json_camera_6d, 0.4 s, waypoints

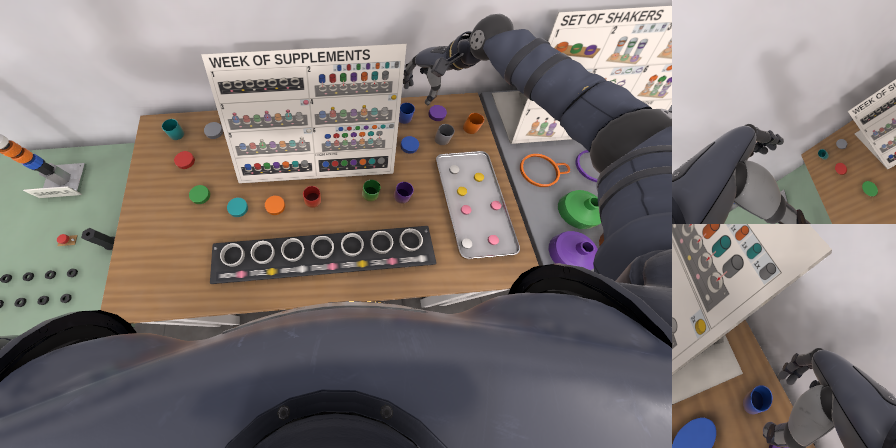R 216 -347 737, 0 37 93, -59 -75 29, 58, tips 15 10 124, 23 83 125, 7 83 125, -10 40 67, -21 39 60. L -432 -242 261, 0 36 93, 10 93 -36, 96, tips 15 12 123, 21 -106 124, 4 -106 125, -13 -107 122, -28 -104 102. Base. Head -6 69. Camera 673, 0 -36 -93
{"right": {"position": [0.216, -0.347, 0.737], "rotation": [-0.805, 0.552, -0.218, -0.594, -0.749, 0.295], "gripper": 0.058, "thumb": [0.015, 0.010, 0.124], "index": [0.023, 0.083, 0.125], "middle": [0.007, 0.083, 0.125], "ring": [-0.010, 0.040, 0.067], "little": [-0.021, 0.039, 0.060]}, "left": {"position": [-0.432, -0.242, 0.261], "rotation": [0.995, -0.093, 0.037, 0.100, 0.928, -0.360], "gripper": 0.096, "thumb": [0.015, 0.012, 0.123], "index": [0.021, -0.106, 0.124], "middle": [0.004, -0.106, 0.125], "ring": [-0.013, -0.107, 0.122], "little": [-0.028, -0.104, 0.102]}, "base": [0.000, 0.000, 0.000], "head": [-0.099, 1.200]}

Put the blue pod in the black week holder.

{"right": {"position": [0.205, -0.347, 0.778], "rotation": [-0.787, 0.576, -0.221, -0.617, -0.734, 0.282], "gripper": 0.058, "thumb": [0.015, 0.010, 0.124], "index": [0.024, 0.083, 0.125], "middle": [0.006, 0.083, 0.125], "ring": [-0.010, 0.040, 0.067], "little": [-0.021, 0.039, 0.060]}, "left": {"position": [-0.432, -0.242, 0.261], "rotation": [0.995, -0.093, 0.036, 0.100, 0.927, -0.360], "gripper": 0.096, "thumb": [0.015, 0.012, 0.123], "index": [0.021, -0.106, 0.124], "middle": [0.004, -0.106, 0.125], "ring": [-0.013, -0.107, 0.122], "little": [-0.028, -0.104, 0.102]}, "base": [0.000, 0.000, 0.000], "head": [-0.098, 1.199]}
